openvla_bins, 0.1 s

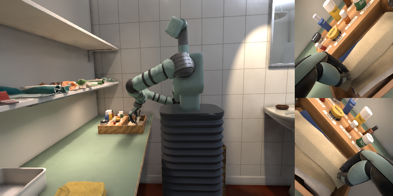R -77 153 1561, 26 96 11, -96 25 12, 0, tips 13 37 102, 16 48 105, 4 47 104. L -91 179 1375, 26 96 11, 96 -25 -13, 0, tips 13 -39 102, 17 -48 105, 3 -45 104. Base. Camera 438, -4 -99 -14

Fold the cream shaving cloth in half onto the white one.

130 129 128 128 128 127 0 128 128 128 128 128 128 128 128 128 129 129 128 128 128 128 0 128 128 128 128 128 128 128 128 128 128 128 128
